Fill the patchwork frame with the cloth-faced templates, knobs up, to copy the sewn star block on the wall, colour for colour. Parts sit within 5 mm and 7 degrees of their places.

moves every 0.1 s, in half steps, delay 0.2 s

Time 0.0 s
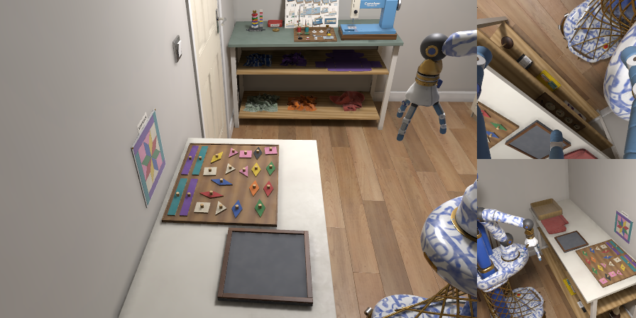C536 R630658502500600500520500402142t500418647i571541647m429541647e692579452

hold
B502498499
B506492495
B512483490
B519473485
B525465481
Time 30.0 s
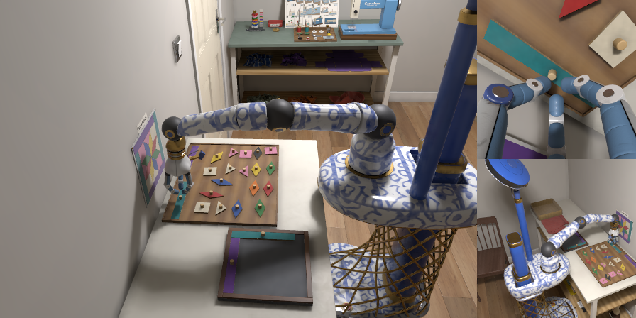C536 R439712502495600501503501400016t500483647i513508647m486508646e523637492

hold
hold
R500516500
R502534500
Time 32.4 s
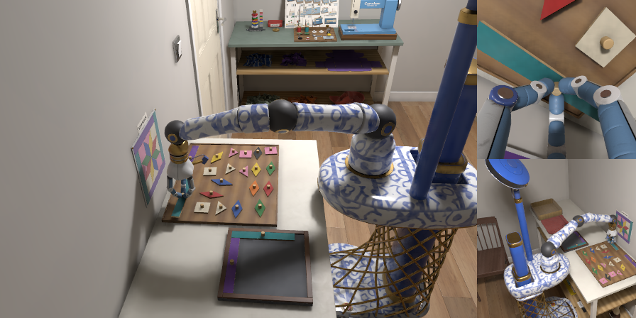C536 R445713494494600501490500400007t500489646i510505646m490506646e527632483

R576498397500548500500
R578500393500548500500e567474413
R578498393500550498500e569486419
R578498393500550498500
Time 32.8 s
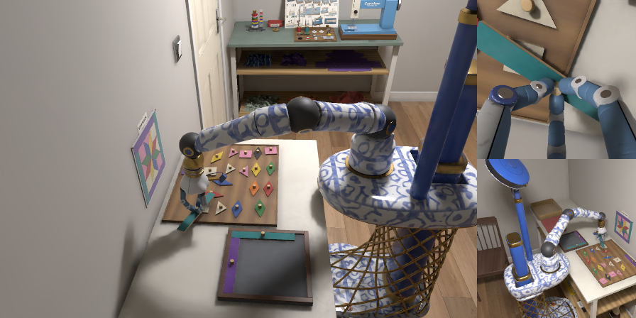C536 R460713473495600503457500410007t500489646i510505646m490506646e540623464

R576500395500550498500
R578500395500548498500
R578500395500548498500e570504443
R578498393500550500500e570510445
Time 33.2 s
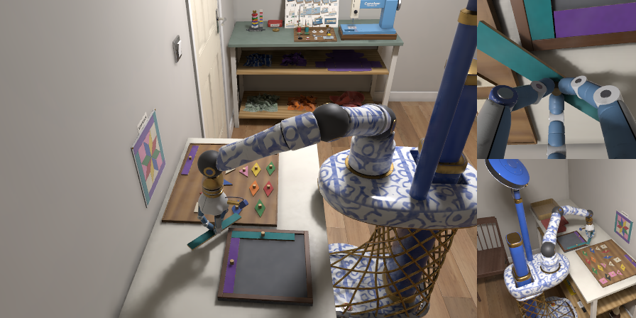C536 R477713451496600504428500431007t500489646i510505646m490506646e555621450

R576500393500550500500e566512453
R576500395498550498500e562514459
R576500397498548498500
R572500405500544500500
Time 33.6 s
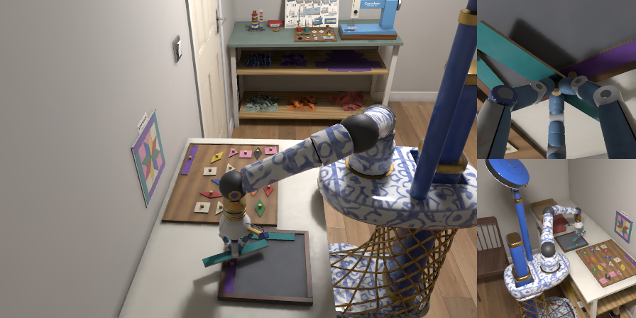C536 R493712428498600505408500461007t500489646i510505646m490506646e569623439

R563500415500540500500
R549502434498532498500
R536502451498524498500
R523500467498516500500
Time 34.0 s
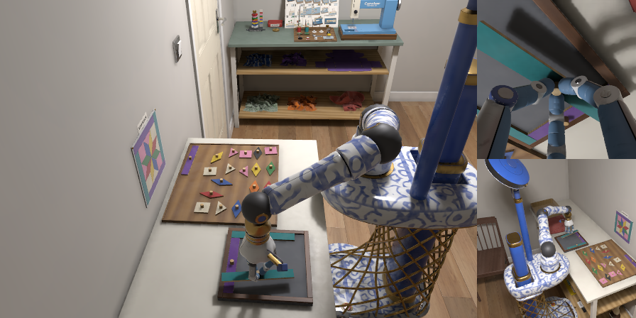C536 R505713411500600506401500487007t500489646i510505646m490506646e577625435

R513498481500508500500
hold
R502500498
R500500500498500500500
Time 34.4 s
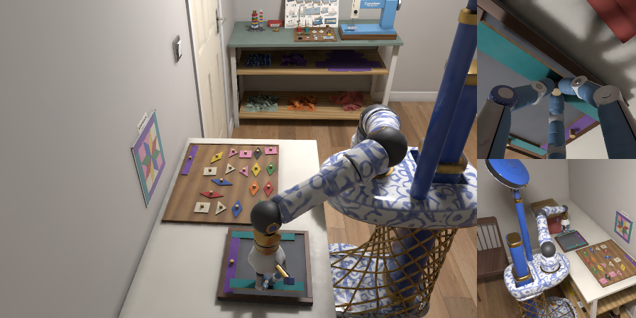C536 R510713405501600506400501497007t500489646i510505646m490506646e580627433

hold
hold
hold
Rt500508496m510493494 B498498500
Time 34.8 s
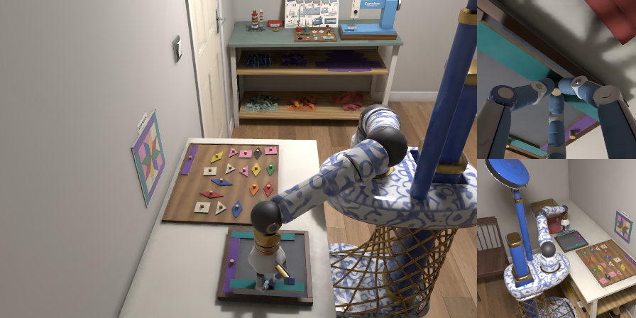C536 R510713405501600505400501497007t500489646i510505646m490506646e580627433

B495496500
hold
hold
hold
hold
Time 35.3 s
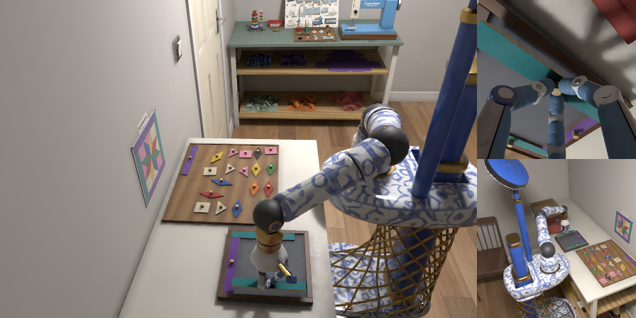C536 R511713406500600505400501497007t500489646i510505646m490506646e582627434

hold
hold
R500502500
R502512500
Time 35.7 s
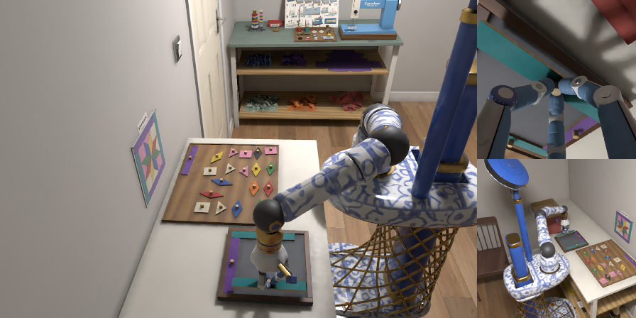C536 R511713406501600505400501497007t500489646i510505646m490506646e582627434

R502522500502502502500
R500522500
R502518500502500502500
R500512500500500504500
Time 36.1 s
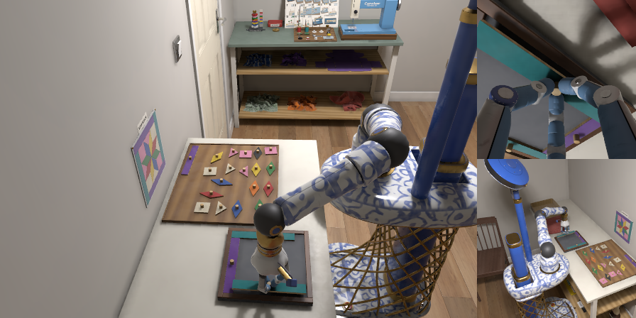C536 R511716406500600506400500498007t500489646i510505646m490506646e582628433

R502508500
R504504500
R504502500500500498500
R502504500500500496500
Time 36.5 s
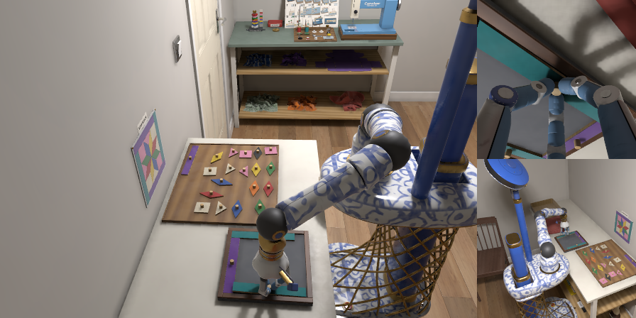C536 R512719406498600506400498498007t500489646i510505646m490506646e583630433

R500506500500502494500
R500504498500500494500
R500502496500498496500
R500502498
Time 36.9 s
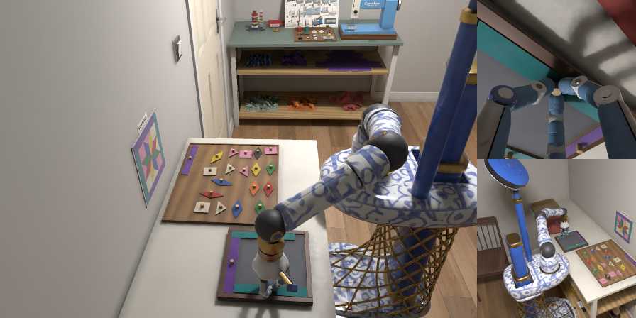C536 R512720405502600506400502498007t500489646i510505646m490506646e581630433

hold
hold
Rt500509495i491494495m511494494
Rt500507497i493496497m508495496
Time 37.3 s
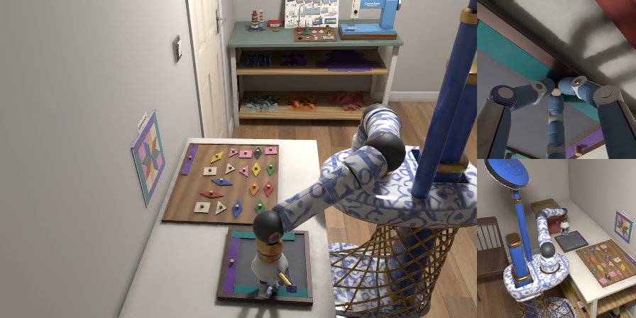C536 R512720405502600506400503497007t500489646i510505646m490506646e580631433

Rt500502499i498499499m503498499
R500502498t500499500i501500500m499500500
Rt500499500i501500500m499500500
Rt500498500i502501500m499501500
R500500500t500498500i503501500m499501500
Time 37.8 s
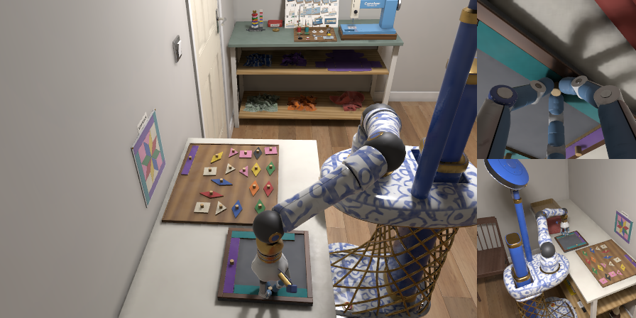C536 R512720405502600506400503497010t500487647i511506646m488506647e580631433

R500496500t500496500i504502500m497502499
R500488500t500497500
R500478502
R498468504m499501500
R494464508500498498500i500501500
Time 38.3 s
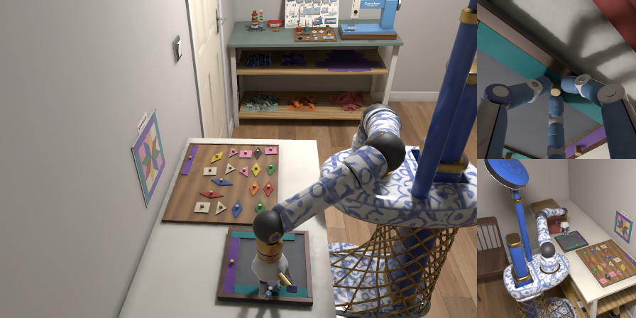C536 R512719405502600506400503497016t500484647i514507646m486508646e580630433

R487468525500490498500
R476476545500482500500i500501500e494480510
R463484570500472500500e487478515
R454490588502464500500e475476519
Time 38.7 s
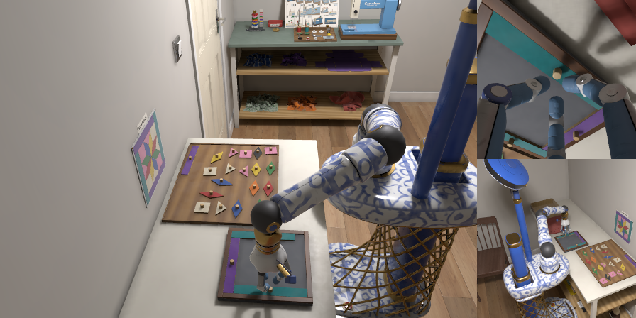C536 R511712407503600506400503494018t500483647i515508646m485508646e580626435

R444494602502460500500e465472525
R442498610502458500500e459474530
R441500614502456500500e453476534
R441500614502454500500e451480538
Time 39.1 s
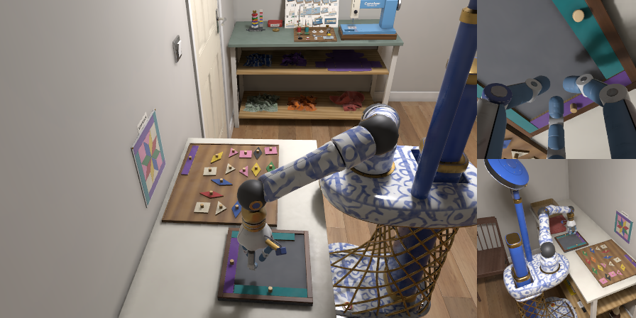C536 R500710428501600506406503467018t500483647i515509646m485508646e572619441

R441500613502454502500e448482540
R441498613502456502500e448484544
R443498612502456500500e444488548
R443500612502456500500e442492552
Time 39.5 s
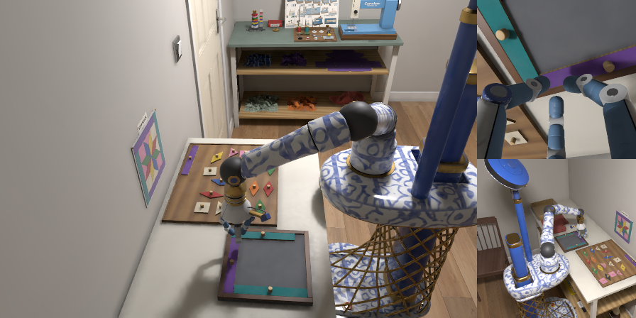C536 R489710449499600507419503441018t500483647i515509646m485508646e564616447

R441500613502454502500e442494556
R441500613502454502500e442498560
R441500613502456502500e443502564
R441500613502456502500e445506568
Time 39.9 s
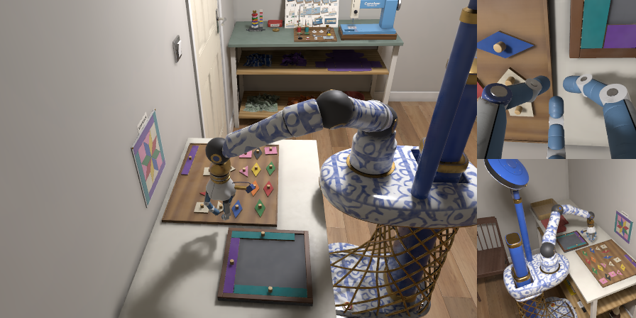C536 R475710476496600507446503416018t500483647i515509646m485508646e549614462

R443500612502456502500e445510574
R443500614502454502500e447514578
R443498612500454502500e449518584
R443500612500456502500e452526588
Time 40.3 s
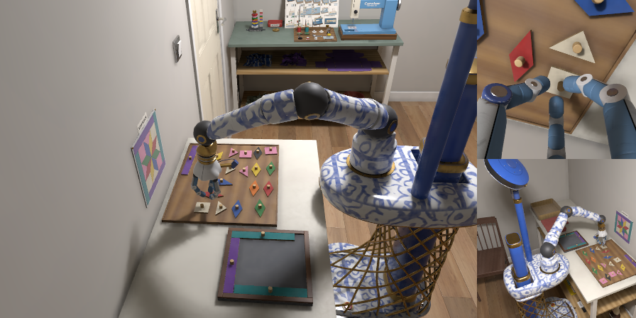C536 R464710496494600506472504404018t500483647i515509646m485508646e540615474

R441500613502456502500e454536592
R442500610500456502500e458544596
R446502602500460502500
R454506590500464504500
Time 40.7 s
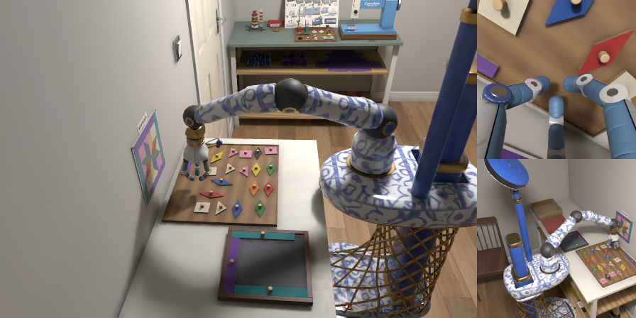C536 R450710523492600504508505400018t500483647i515509646m485508646e527624498

R463506572500472504500
R472506553500478502500
R481506533500486502500
R489506518500492502500
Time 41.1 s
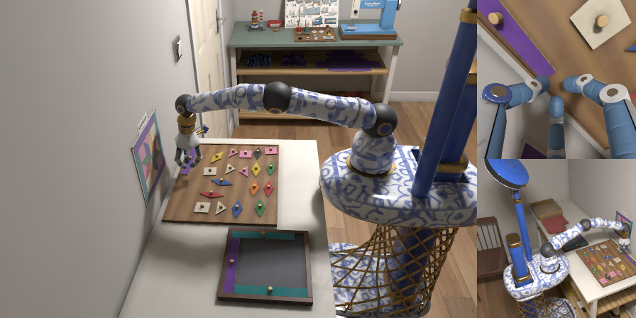C536 R441711541490599501532505405018t500483647i515509646m485508646e523636515

hold
R498500502
hold
hold
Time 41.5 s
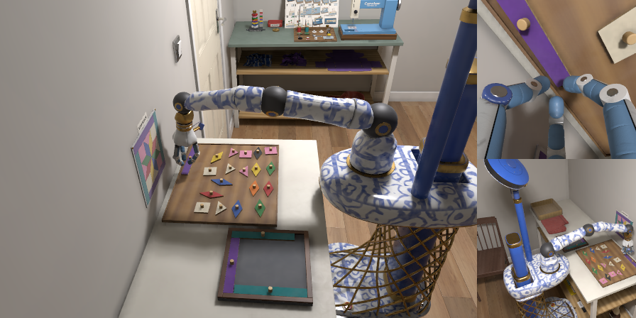C536 R439712545489599501537505407018t500483647i515509646m485508646e522639518

B500499500
B500491500
B500478500
B500465500
B501460500
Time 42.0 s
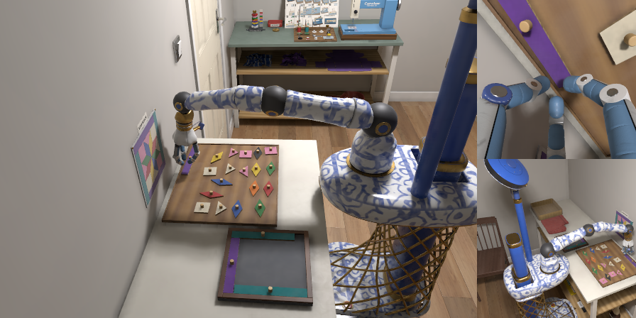C536 R439712548489599501537505407018t500483647i515509646m485508646e523639522

B501464500
B500477500
hold
hold
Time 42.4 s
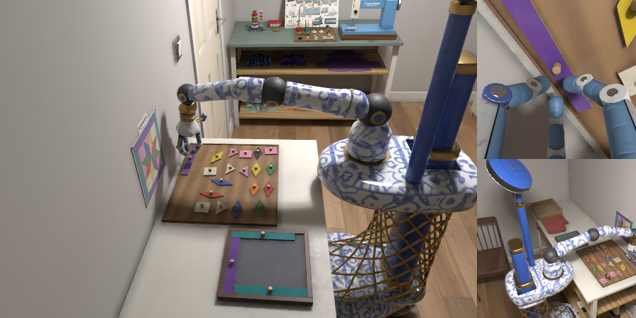C536 R441712564489599501537505407018t500483647i515509646m485508646e524639537

hold
hold
hold
hold
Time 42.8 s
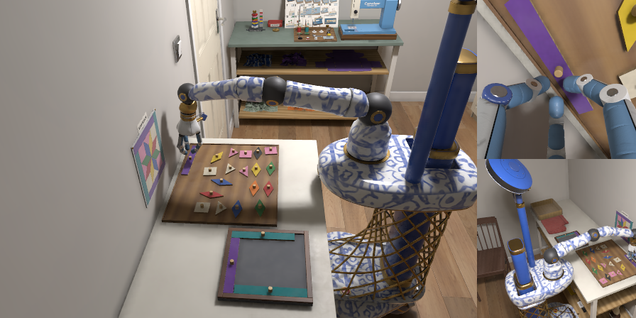C536 R441712563489599501537505407018t500483647i515509646m485508646e524639536

R502518502
R502534502
R502538502
R500530500t500503500i499499500m502499500
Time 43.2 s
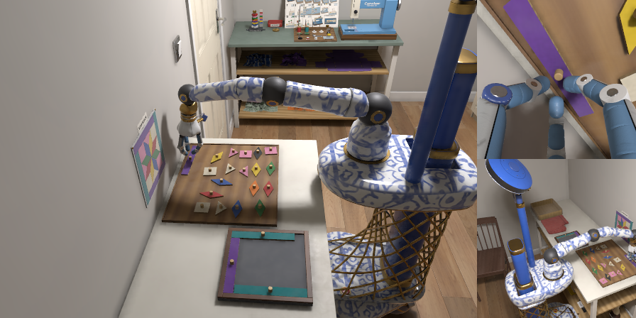C536 R441715563489599501537505407018t500483647i515509646m485508646e524639537

R500522500t500505500i497498500m504498500
R500514500t500505500
Rt500505500i496498500m504498500
Ri497498500m504498500
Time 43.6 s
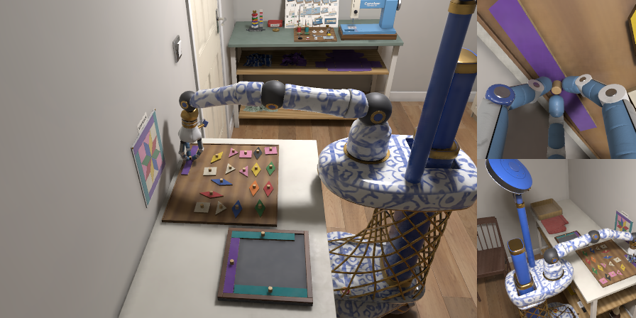C536 R441721563489599501537505407013t500486647i513508646m487507646e523642537

Rt500500499i497498501m499500500
Rt500503498i498499499m503498498
Rt500507497i495497497m507496496
Rt500510495i491495494m512494493
R500500500m511494494
R500490500
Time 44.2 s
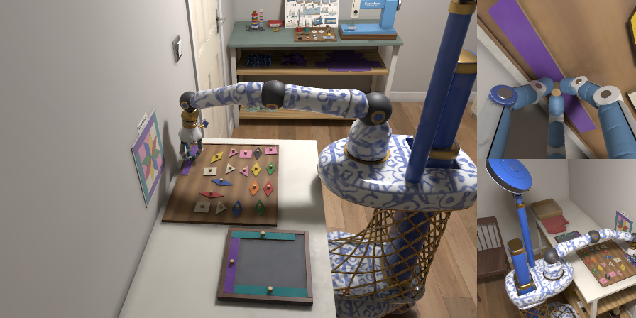C536 R441721563489599501537505407009t500488647i510506646m489506646e523642537

R500480498t500508496
R502470498m510493494
R506468494
R517470477
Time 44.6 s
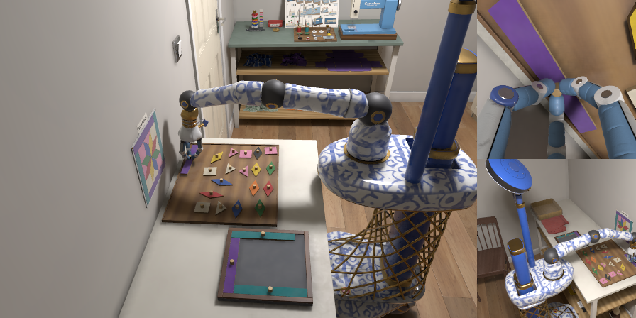C536 R441719563489599501537505407007t500490646i510506646m489506646e523641537

R530476457
R547482430
R560488409e534420411
R570494395e544426406
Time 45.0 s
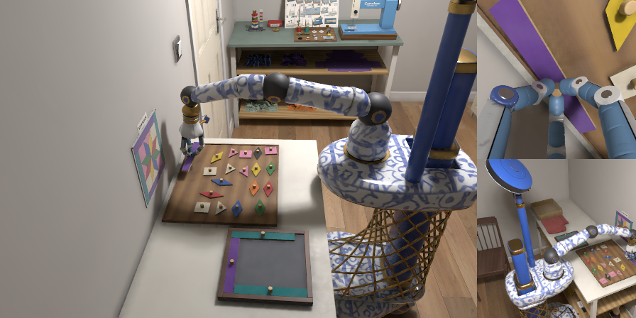C536 R446713557489599501537505407007t500489646i510506646m489506646e527627526

R576498389500498498500e549434414
R575498387
R575498387
R575500387
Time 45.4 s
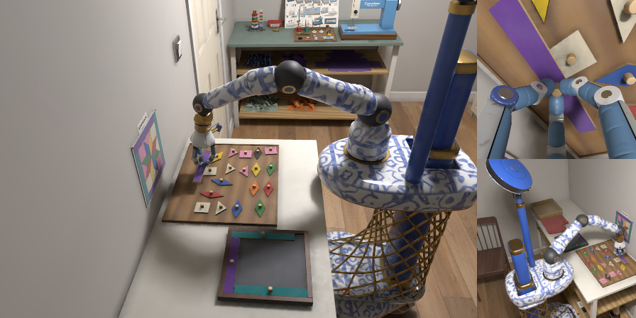C536 R458712537488599501537505407007t500489646i510506646m489506646e534615512

R577500387e559464434
R577500387500498496500e561470435
R575500387e562474441
R575498387e562478445
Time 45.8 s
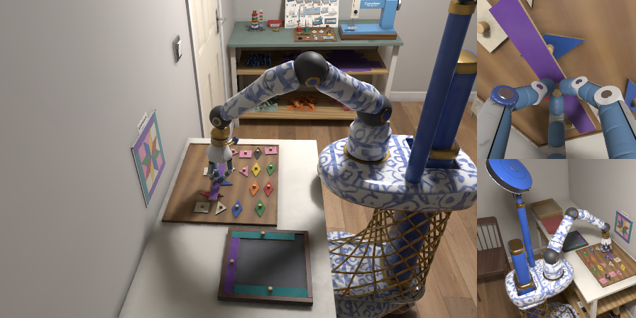C536 R474712513489599501538505407007t500489646i510506646m489506646e547604497

R575498387
R575500387
R575500387500498498500
R575500387e566498453
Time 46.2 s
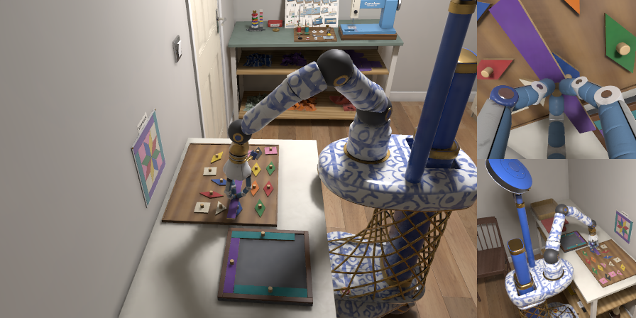C536 R493712486490599501538505408007t500489646i510506646m489506646e564598483

R577500387e566504453
R577500387e564506457
R575500387e560508462
R575500387498498498500e558512462
